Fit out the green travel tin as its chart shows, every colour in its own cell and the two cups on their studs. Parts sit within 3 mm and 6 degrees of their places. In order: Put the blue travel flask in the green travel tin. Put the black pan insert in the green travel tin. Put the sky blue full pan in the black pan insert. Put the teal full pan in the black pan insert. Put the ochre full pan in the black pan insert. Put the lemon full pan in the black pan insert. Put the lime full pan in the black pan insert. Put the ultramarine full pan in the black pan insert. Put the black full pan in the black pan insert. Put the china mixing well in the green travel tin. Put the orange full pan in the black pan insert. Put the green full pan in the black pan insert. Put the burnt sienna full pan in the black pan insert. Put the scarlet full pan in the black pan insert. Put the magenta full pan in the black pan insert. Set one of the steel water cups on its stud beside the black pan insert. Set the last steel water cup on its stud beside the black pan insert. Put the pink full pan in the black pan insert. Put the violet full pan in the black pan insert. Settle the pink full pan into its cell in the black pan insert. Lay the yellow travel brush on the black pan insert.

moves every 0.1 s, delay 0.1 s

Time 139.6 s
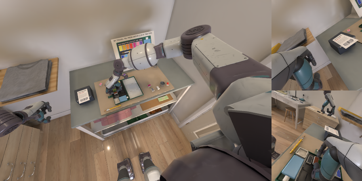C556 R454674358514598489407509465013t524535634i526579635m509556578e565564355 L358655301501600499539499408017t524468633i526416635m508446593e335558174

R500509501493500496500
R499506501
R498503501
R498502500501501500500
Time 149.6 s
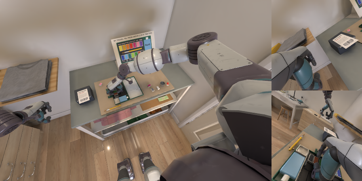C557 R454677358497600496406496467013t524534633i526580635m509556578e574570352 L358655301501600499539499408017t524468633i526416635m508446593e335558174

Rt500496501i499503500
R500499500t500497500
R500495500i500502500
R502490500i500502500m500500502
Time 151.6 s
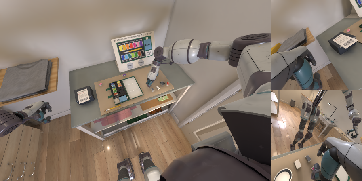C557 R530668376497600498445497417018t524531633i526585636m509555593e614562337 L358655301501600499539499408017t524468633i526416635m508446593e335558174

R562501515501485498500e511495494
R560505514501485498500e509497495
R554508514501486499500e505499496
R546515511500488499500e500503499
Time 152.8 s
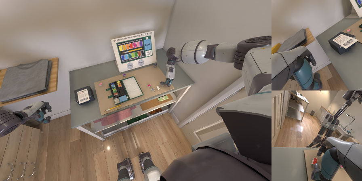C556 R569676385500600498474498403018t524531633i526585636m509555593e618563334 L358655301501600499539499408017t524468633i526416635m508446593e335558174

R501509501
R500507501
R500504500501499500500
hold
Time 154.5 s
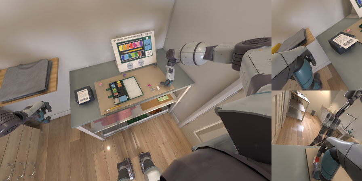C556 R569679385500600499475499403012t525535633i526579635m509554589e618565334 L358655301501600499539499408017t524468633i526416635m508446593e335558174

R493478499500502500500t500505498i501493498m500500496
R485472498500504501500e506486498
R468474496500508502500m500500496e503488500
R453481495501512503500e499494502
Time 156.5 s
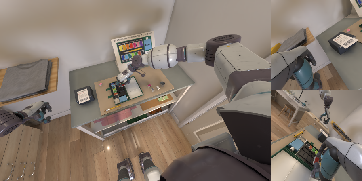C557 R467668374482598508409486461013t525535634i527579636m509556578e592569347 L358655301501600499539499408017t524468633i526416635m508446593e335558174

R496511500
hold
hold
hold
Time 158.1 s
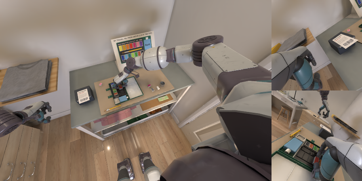C556 R463677373495600496406494466013t525535633i527579636m509556578e579571350 L358655301501600499539499408017t524468633i526416635m508446593e335558174

hold
R501500500
hold
Rt500504499i501495498
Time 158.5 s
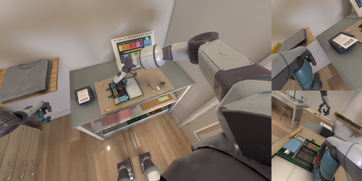C556 R463678373501600493406499466013t525535633i527579636m509556578e575569352 L358655301501600499539499408017t524468633i526416635m508446593e335558174

Rt500501499i500498499
Rt500499500i500501500
hold
Rt500498500i500502500
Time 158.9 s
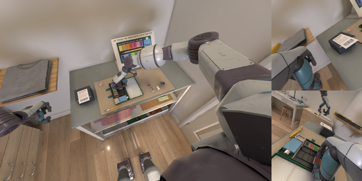C556 R463678373501600493406499466013t525534633i527579636m509556578e575569352 L358655301501600499539499408017t524468633i526416635m508446593e335558174

Rt500498500i500503500m500499502
Rt500497500i499505500m500499506
Rt500499500m500498509
Rm500498509
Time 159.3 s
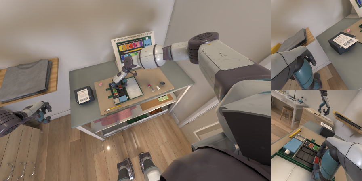C556 R463678373501600493406499466017t525532633i526582636m509555580e575569352 L358655301501600499539499408017t524468633i526416635m508446593e335558174

Rm500500507
R500499500i500500499m500500505
R500495500m500501504
R502491500
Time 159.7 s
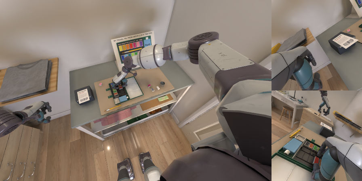C556 R463677373501600493406499466018t525532633i526584635m509554591e575569352 L358655301501600499539499408017t524468633i526416635m508446593e335558174

R510488501
R520487502500499501500
R534489503501498501500e530492493
R545494504501497501500e536493490
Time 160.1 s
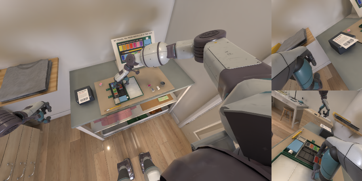C556 R469672374500600494406498465018t525532633i526584635m509555593e580566351 L358655301501600499539499408017t524468633i526416635m508446593e335558174

R553497505501497501500e541496486
R558500505501496501500e543499483
R560500507501496502500e542497481
R560500506501496502500e540497480
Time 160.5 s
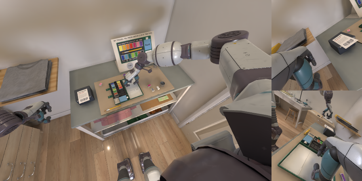C556 R491671376499600497408498460018t525532633i526584635m509555593e597564346 L358655301501600499539499408017t524468633i526416635m508446593e335558174

R560501506501497501500e538497480
R559502505501497500500e534498480
R554504506501497500500e528499482
R545506506501497501500e521500485
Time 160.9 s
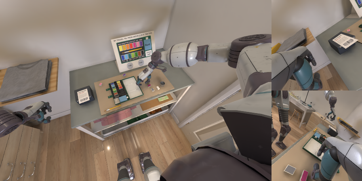C556 R516672379497600499410497456018t525532633i526584635m509555593e614563337 L358655301501600499539499408017t524468633i526416635m508446593e335558174

R529511502
R514511501500499500500
R504508501
R501503501
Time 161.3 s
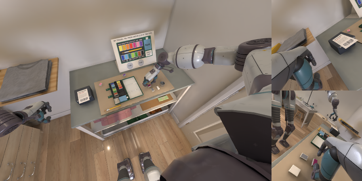C556 R527676380496600499411496454018t525532633i526584635m509555593e620564333 L358655301501600499539499408017t524468633i526416635m508446593e335558174

R500500501
hold
hold
hold
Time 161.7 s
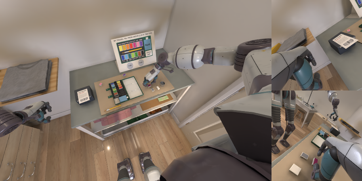C556 R527676380496600499411496454018t525532633i526584635m509555593e619565333 L358655301501600499539499408017t524468633i526416635m508446593e335558174

R500503500
R500507500
R500509499
R500507500
R500504500
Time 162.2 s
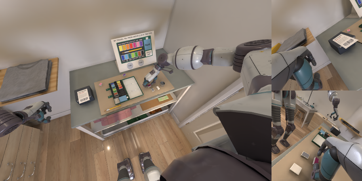C556 R527678380496600499411496454018t525532633i526584635m509555593e619566333 L358655301501600499539499408017t524468633i526416635m508446593e335558174

hold
hold
hold
Rt500504500i500497500
Rt499505500i500495500
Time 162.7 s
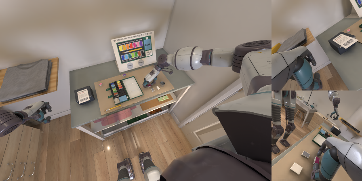C556 R527679380496600499411496454018t525532633i526584635m509555593e619567333 L358655301501600499539499408017t524468633i526416635m508446593e335558174

hold
Rt500503500i501495501
Rt500498500i500499500
Rt500500499i500498499m500500499
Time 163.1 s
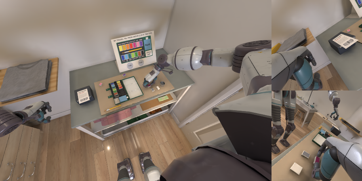C556 R527679380496600499411496454012t524535634i526580636m509555593e619567333 L358655301501600499539499408017t524468633i526416635m508446593e335558174

Rt501502498i501496498m500499496
Rt500502499i500498499
R500498500t501504499i501496499m500500496
R500493500i500495498m500500496
R496486499t500505498i501494498m500500496
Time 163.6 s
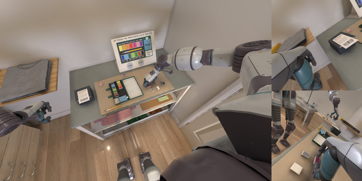C556 R527679380496600499411496454012t524535633i526580635m509554589e619566333 L358655301501600499539499408017t524468633i526416635m508446593e335558174

R490480498499501499500t500506498m500500496e499488504
R477480495499502497500m500500496e492487509
R462484494498502496500m500500496e482491515
R450491490497502496500m500500496e472496520
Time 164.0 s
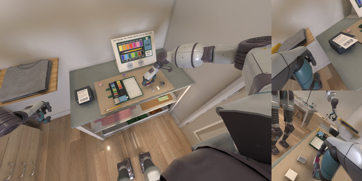C556 R522672379498600499411497455012t524535633i526579635m509554584e618562334 L358655301501600499539499408017t524468633i526416635m508446593e335558174

R444496490497503495500e465498523
R441498490498503495500m500501498e460498523
R441500489498503495500e456499523
R442500489498503496500e454498522
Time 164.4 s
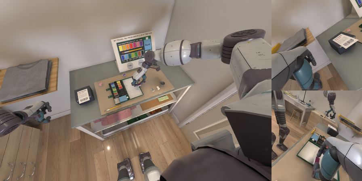C557 R500670375504600494409502459012t524535633i526579635m509554580e604561343 L358655301501600499539499408017t524468633i526416635m508446593e335558174

R442500488498503496500e452499520
R445501489499503496500e453500517
R451504491499503496500e455501513
R463508492499502497500e464504509
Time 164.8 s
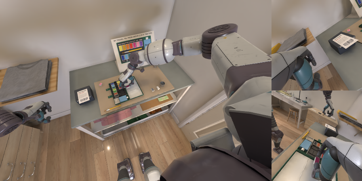C556 R477669370511599491407507463012t524535633i526579635m509555579e584561351 L358655301501600499539499408017t524468633i526416635m508446593e335558174

R478509496
R491508498
R498504500
R500501500500500500500
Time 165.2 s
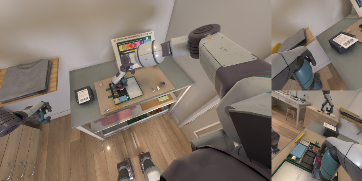C556 R466673367514599490407509464012t524535633i526579635m509555579e573563354 L358655301501600499539499408017t524468633i526416635m508446593e335558174

hold
hold
hold
hold
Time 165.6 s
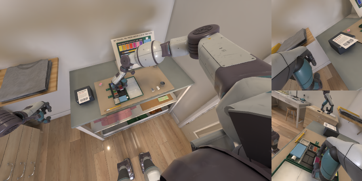C556 R466673367514599490407509464012t524535633i526579635m509555579e573563354 L358655301501600499539499408017t524468633i526416635m508446593e335558174

R500504502495501498500
R499507502491502497500
R498508501493501497500
R499506501
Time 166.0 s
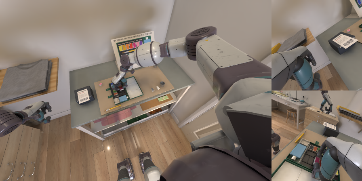C556 R466674368515598485407509465012t524535633i526579635m509555579e570566354 L358655301501600499539499408017t524468633i526416635m508446593e335558174

R498503501
R498502501500500501500
R499501500503501506500
R502503499506501511500e525505493
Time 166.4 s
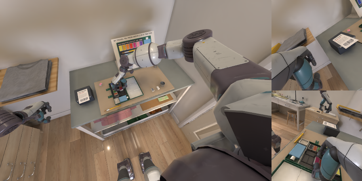C556 R465676368517597481407509465012t524535633i526579635m509555579e568568354 L358655301501600499539499408017t524468633i526416635m508446593e335558174

R504503498507501513500
R504502498506500511500
R503502499503500506500
hold
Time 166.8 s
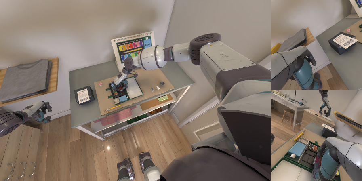C556 R465677368501599490406498466012t524535634i526579635m509555579e578570351 L358655301501600499539499408017t524468633i526416635m508446593e335558174

R499501500500500501500
hold
hold
Rt501504498i501496498
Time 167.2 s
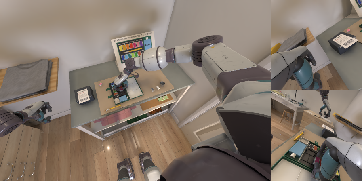C556 R465678368499600490406496466012t524535634i526579635m509555579e580572350 L358656301501600499539499408017t524468633i526416635m508446593e335559174

Rt500501499i500498499
Rt500499500i500501500
hold
Rt500498500i500502500
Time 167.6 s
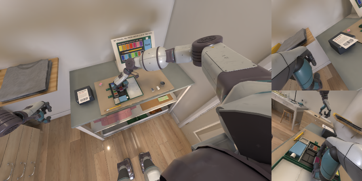C556 R465678368499600490406495466013t524535634i526579635m509555579e580572350 L358655301501600499539499408017t524468633i526416635m508446593e335558174

hold
Rt500497500i499504500
Rt500495500i499508500m500499504
Rt500497500i499509501m500500507
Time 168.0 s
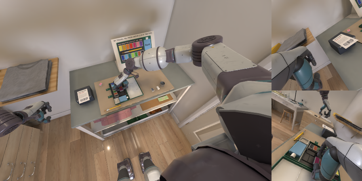C556 R465678368499600490406496466016t524532634i526581635m509555579e580572350 L358655301501600499539499408017t524468633i526416635m508446593e335558174

Ri499508501m500500507
R500499500i499503501m500500508
R500495500i500499500m500500507
R502490500
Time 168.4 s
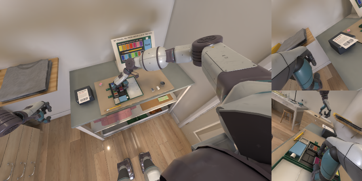C556 R465678368499600490406496466023t524529633i525590636m509555587e580571350 L358655301501600499539499408017t524468633i526416635m508446593e335558174

R508483501i500497500
R518480503500501500500i500498500e518483499
R532483505501502499500
R545488508501502499500
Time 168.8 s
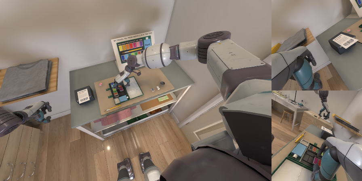C556 R470670369499600491406496467022t524529633i525587636m509555592e585567350 L358655301501600499539499408017t524468633i526416635m508446593e335558174

R555495509501502500500e544492484
R560498510501502500500e545492481
R561499511502502500500e544492479
R561500510502502499500e542494478
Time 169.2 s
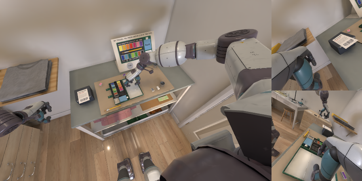C557 R493668373499600494405497469021t524529633i525587636m509555592e602562344 L358655301501600499539499408017t524468633i526416635m508446593e335558174

R561501510501503499500e540494477
R560501510501503499500e537494476
R560500511502502499500e535493475
R561500510502502499500e532494474
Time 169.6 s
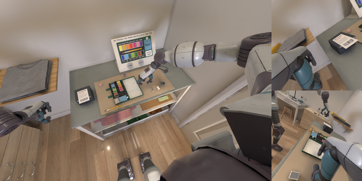C556 R516668376499600496404498473021t524529633i525587636m509555592e620559334 L358655301501600499539499408017t524468633i526416635m508446593e335558174

R562501509502502499500e530494474
R560500510502503500500e527494476
R555504509e522497479
R548507508501502499500e517499484
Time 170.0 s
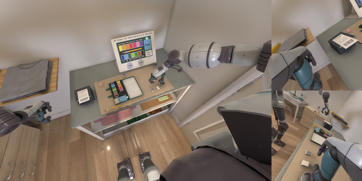C556 R544668382499600500403499477021t524529633i525587636m509555592e632557324 L358656301501600499539499408017t524468633i526416635m508446593e335559174

R532508507e509500490
R517511503501501499500e503502496
R505507502
hold
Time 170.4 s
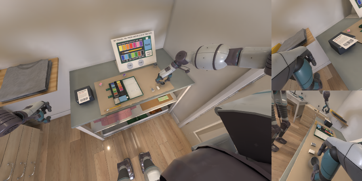C556 R556672384500600501402500478021t524529634i525587636m509555592e637557318 L358655301501600499539499408017t524468633i526416635m508446593e335558174

hold
hold
hold
Rt500498500i500502500
R500500500t500495500i499505500
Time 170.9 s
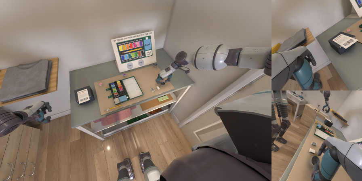C556 R556672384500600501402501478021t524529633i525587636m509555592e637558319 L358655301501600499539499408017t524468633i526416635m508446593e335558174

hold
hold
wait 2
R500501500
R500504500
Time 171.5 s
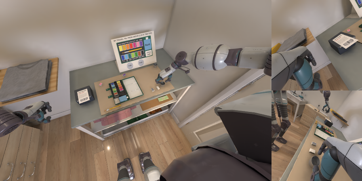C556 R556672384500600501402501478029t524525633i524592636m509555592e637558319 L358655301501600499539499408017t524468633i526416635m508446593e335558174

R500507500
R500510500
R500510500
R500509500500501500500
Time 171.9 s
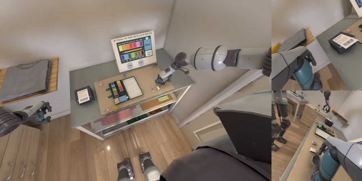C556 R557674384500600501402501478029t524525633i524592636m509555592e636559319 L358655301501600499539499408017t524468633i526416635m508446593e335558174

R500506500
R500503500
hold
hold
